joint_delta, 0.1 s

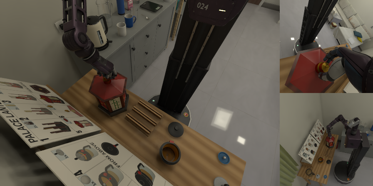R joints 85 72 -118 98 112 -59 -100, 360 -320 259, 8 -19 -98, -40 89 -21, 37, tips 12 14 104, 20 64 105, 5 64 105, -8 34 55, -18 33 50. Torso joints 929. Base. Camera 647 -4 732, -48 -24 -84, -45 89 1

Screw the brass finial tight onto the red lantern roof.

R491448505479461402283501t500500500i500500500m500500500r500500500l499500499 T505
